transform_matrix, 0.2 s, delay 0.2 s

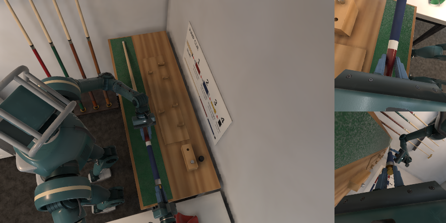R 395 -242 120, -1 99 -11, -69 7 72, 17. L 394 27 95, 0 -58 -82, -100 0 0, 24. Base. Camera 325 -412 1217, 16 44 -88, 97 -25 5
right matrix: -0.725 -0.689 -0.009 0.395 -0.082 0.074 0.994 -0.242 -0.684 0.721 -0.110 0.120; gripper: 0.017
left matrix: -0.005 -1.000 0.001 0.394 -0.815 0.003 -0.579 0.027 0.579 -0.004 -0.815 0.095; gripper: 0.024
base: 0.000 0.000 0.000

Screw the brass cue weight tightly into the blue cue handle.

right matrix: -0.941 -0.337 -0.019 0.394 -0.054 0.093 0.994 -0.241 -0.333 0.937 -0.105 0.120; gripper: 0.032
left matrix: -0.003 -1.000 0.007 0.394 -0.812 -0.002 -0.583 0.026 0.583 -0.008 -0.812 0.096; gripper: 0.001
